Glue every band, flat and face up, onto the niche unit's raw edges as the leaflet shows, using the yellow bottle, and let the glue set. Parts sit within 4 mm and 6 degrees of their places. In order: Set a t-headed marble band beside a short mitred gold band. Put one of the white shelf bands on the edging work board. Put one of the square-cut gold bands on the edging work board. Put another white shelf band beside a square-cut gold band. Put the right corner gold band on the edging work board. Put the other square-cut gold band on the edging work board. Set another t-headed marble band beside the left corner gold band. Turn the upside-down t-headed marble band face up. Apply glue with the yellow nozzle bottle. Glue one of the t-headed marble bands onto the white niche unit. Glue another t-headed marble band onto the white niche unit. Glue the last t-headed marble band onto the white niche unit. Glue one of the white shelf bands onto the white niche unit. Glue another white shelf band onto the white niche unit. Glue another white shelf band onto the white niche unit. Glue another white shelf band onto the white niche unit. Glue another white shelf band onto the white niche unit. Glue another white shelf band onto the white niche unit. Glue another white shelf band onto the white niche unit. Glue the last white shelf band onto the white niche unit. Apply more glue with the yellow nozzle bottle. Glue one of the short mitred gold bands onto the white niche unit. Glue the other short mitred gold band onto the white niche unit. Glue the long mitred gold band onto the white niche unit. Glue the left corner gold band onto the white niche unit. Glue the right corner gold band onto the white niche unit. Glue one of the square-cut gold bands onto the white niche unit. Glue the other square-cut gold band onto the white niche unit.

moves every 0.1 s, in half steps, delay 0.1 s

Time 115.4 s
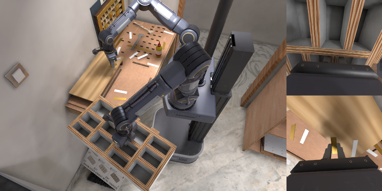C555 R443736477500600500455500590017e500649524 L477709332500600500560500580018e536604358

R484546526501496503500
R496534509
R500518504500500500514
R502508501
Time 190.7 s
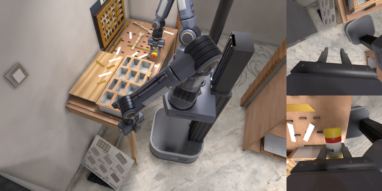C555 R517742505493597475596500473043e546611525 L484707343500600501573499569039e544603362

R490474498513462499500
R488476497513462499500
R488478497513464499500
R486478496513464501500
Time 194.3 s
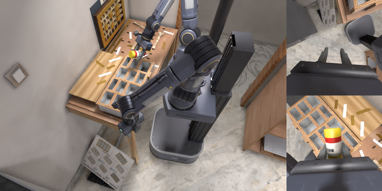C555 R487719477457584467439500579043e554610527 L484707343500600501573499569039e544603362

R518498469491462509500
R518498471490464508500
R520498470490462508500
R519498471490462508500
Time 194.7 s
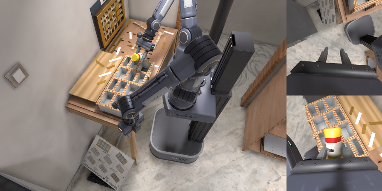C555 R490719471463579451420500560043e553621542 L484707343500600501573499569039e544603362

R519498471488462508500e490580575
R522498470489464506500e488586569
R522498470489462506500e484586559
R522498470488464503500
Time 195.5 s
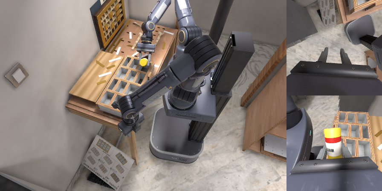C555 R499718459492566425400499510043e545655563 L484707343500600501573499569039e544603362

R538532440
R532540453
R520540476
R508526493
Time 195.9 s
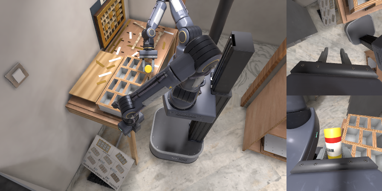C555 R504724449498564423400500503043e536655560 L484707343500600501573499569039e544603362

hold
hold
hold
hold
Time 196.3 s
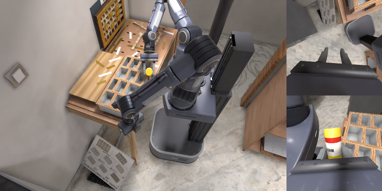C555 R505728448498564423400500503043e533656559 L484707343500600501573499569039e544603362

hold
hold
R501498498
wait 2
R502498501
hold
R498502490
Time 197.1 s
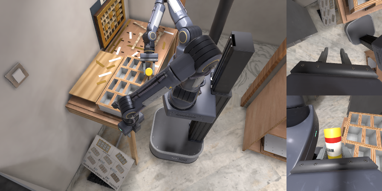C555 R505728448498564423400500503043e533656558 L484707343500600501573499569039e544603362

R492510474
R489512466
R492506470
R493496473
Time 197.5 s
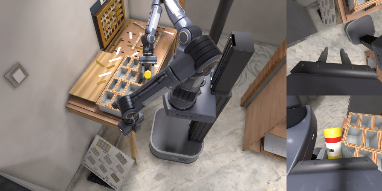C555 R503730443498564423400501503043e526655555 L484707343500600501573499569039e544603362

R491488467499500502500
R483486455
R478490442
R475496434
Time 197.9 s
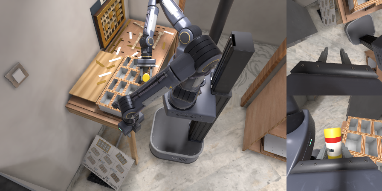C555 R500728435498564423400500503043e519651548 L484707343500600501573499569039e544603362

R476498432
R479502440
R483508451
R486510463
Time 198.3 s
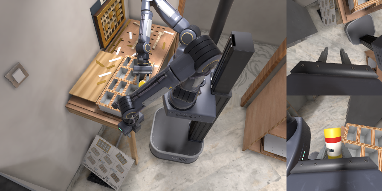C555 R494729422498564423400500503043e506647533 L484707343500600501573499569039e544603362

R490504474
R492494474
R490486469
R485486456
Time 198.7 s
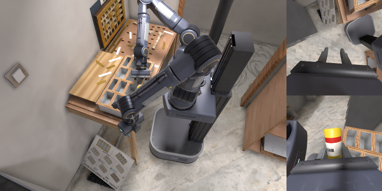C555 R492729415498564423400500503043e501647525 L484707343500600501573499569039e544603362

R480492443
R477496435
R477498435
R479502440
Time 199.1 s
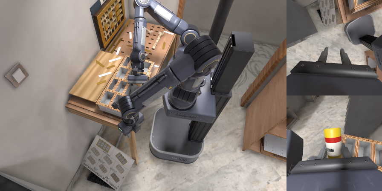C555 R487728403498564423400500503043e497646514 L484707343500600501573499569039e544603362

R482508452
R486508463
R492502474
R492496474
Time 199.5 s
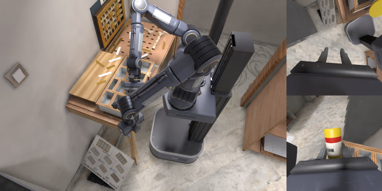C555 R483730392498564423400500503043e492648502 L484707342500600501573499569039e544603362

R489488471
R468486464500502500500
R432490461500506500500
R408494461499508502500
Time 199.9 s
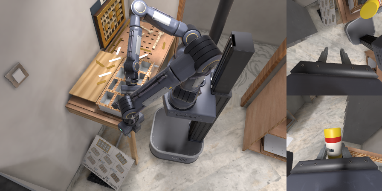C555 R477728386497565424400500504043e491649498 L484707342500600501573499569039e544603362

R396496462499508502500
R422500478499508502500
R471508511
R511508540
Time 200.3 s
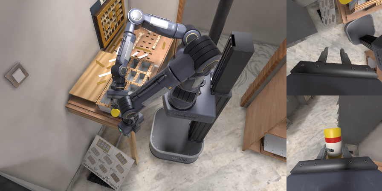C555 R459729381493564424400500510043e487658493 L484707342500600501573499569039e544603362

R525504557
R531496562
R539488559500498500500
R532490552
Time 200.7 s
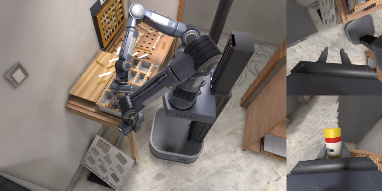C555 R465729393492564424400499510043e490654504 L484707343500600501573499569039e544603362

R511502544
R484508535501502498500
R467504525499504497500
R463496523500506500500
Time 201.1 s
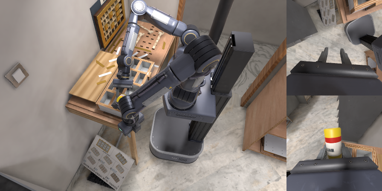C555 R465729399492564424401500510043e491655510 L484707343500600501573499569039e544603362

R474488528
R496488538
R523500550
R538508557
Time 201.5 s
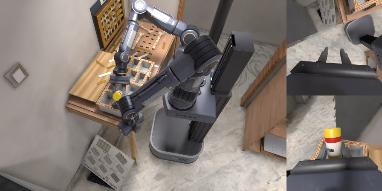C555 R461728406490565424401500512043e492657515 L484707342500600501573499569039e544603362

R535506560
R524498564
R515488568e537514569
R517490560e535512560
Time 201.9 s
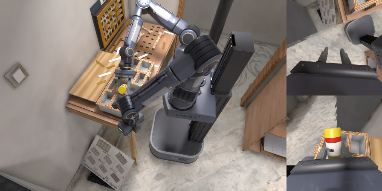C555 R467729421490565424401500512043e500657531 L484707343500600501573499569039e544603362

R525502538
R536508512498498499500
R545506494500496500500
R545498492500494500500
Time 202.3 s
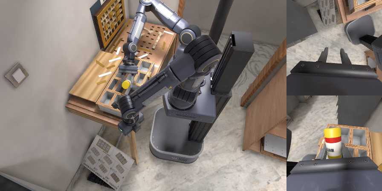C555 R472730425491564424401500512043e503657535 L484707343500600501573499569039e544603362

R543488502
R531488525
R519500550
R514508566
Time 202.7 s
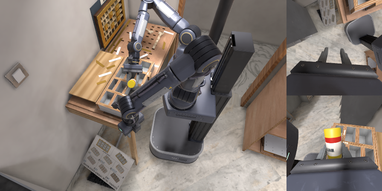C555 R480728428493564424400500509043e506654537 L484707343500600501573499569039e544603362

R519506566
R531498562
R540488558
R535486544500498500500
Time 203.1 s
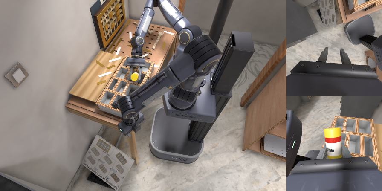C555 R486729443493564424400500509043e520657551 L484707343500600501573499569039e544603362

R519492522
R505498504
hold
hold
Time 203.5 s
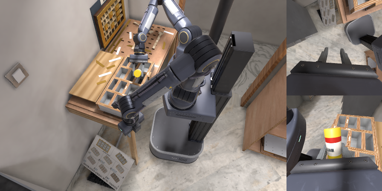C555 R488728446493564424400500508043e524658554 L484707343500600501573499569039e544603362

R496506514500502500500
R488512526
R474510528500504500500
R463500523500506500500
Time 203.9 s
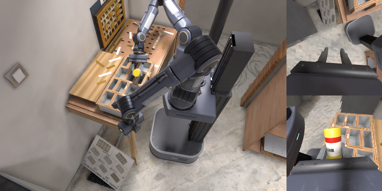C555 R485730450492564424400500510043e526661556 L484707343500600501573499569039e544603362

R467492525
R482488531500504500500
R510496542500502500500
R533506554
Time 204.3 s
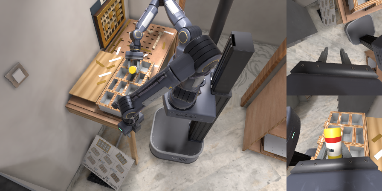C555 R481729456490564424401500513043e530662559 L484707343500600501573499569039e544603362

R539508559
R530500560
R523492552
R512486543
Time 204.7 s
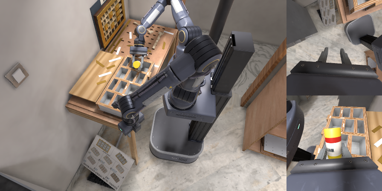C555 R487729468490564424401500513043e544664565 L484707343500600501573499569039e544603362

R480490535500502500500
R443496529500506500500e485518500
R424498527500508500500e472524498
R428498522499510502500
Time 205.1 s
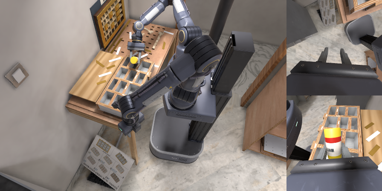C555 R478728475488564424401500516043e544667566 L484707343500600501573499569039e544603362

R452504500
R473510472
R481508450
R478500442
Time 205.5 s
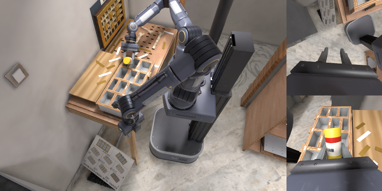C555 R470730473486564424402500519043e538669564 L484707343500600501573499569039e544603362

R470492440
R466488443500502500500
R482494452
R508506464500498500500
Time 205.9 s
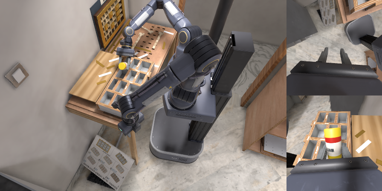C555 R464729460485564425402500519043e524666557 L484707343500600501573499569039e544603362

R531506475500496500500
R543500478500496500500
R535492476500496500500
R520488470500496500500
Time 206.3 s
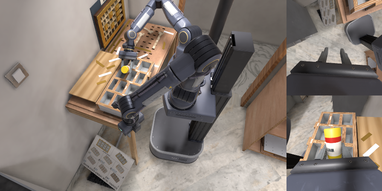C555 R470729454487564424401500517043e523664556 L484707343500600501573499569039e544603362

R493496457
R471506447
R467506441
R473500439
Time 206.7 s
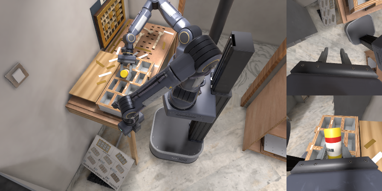C555 R466730444488564424401500515043e514663549 L484707343500600501573499569039e544603362

R485490436
R490486434
R484494453
R474506475499502502500
